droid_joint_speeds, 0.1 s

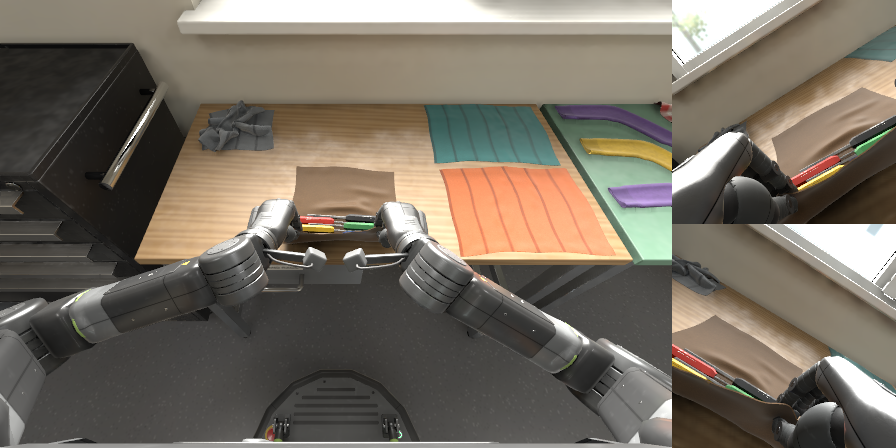R joints 25 33 -52 132 -7 -82 66, 419 -90 834, 31 14 -94, 95 -4 31, 0, tips 15 45 122, 21 56 125, 4 57 124, -13 62 121, -28 55 109. L joints 38 40 -66 131 -1 -79 76, 424 82 834, 30 -17 -94, -95 3 -31, 0, tips 15 -43 125, 21 -53 126, 3 -48 126, -13 -47 122, -27 -49 110. Torso joints 261. Base. Head 0 52. Camera 99 0 1339, 56 0 -83, 0 -100 0

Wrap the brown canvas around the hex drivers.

[0.18, -0.10, 0.11, -0.09, 0.41, -0.22, -0.13, 1.00, 0.000, 0.000, 0.000, 0.000, 0.000, 0.000, 0.000, 0.000, 0.000, 0.000, 0.000, 0.000, 0.000, 0.000, 0.000, 0.16, -0.07, 0.10, -0.09, 0.41, -0.13, -0.13, 1.00, 0.000, 0.000, 0.000, 0.000, 0.000, 0.000, 0.000, 0.000, 0.000, 0.000, 0.000, 0.000, 0.000, 0.000, 0.000, 0.000, 0.000, 0.000, 0.00, 0.00, 0.00]
